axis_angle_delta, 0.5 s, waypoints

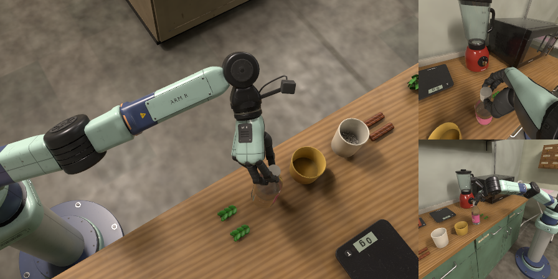R 659 -415 184, 29 -47 -83, -77 -63 9, 19, tips 10 34 121, 28 67 126, 6 68 126, -10 43 56, -22 41 51. Camera 371 -620 1019, 22 37 -90, 85 -53 0

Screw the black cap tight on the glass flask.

position: -0.3 0.0 -0.4; rotation: -0.01 0.00 1.00 35.6; gripper: 0.5; thumb: 0.7 2.8 -1.2; index: -0.6 -2.2 -0.7; middle: 0.0 -2.0 -0.8; ring: 0.0 0.0 0.0; little: 0.1 -0.1 0.0
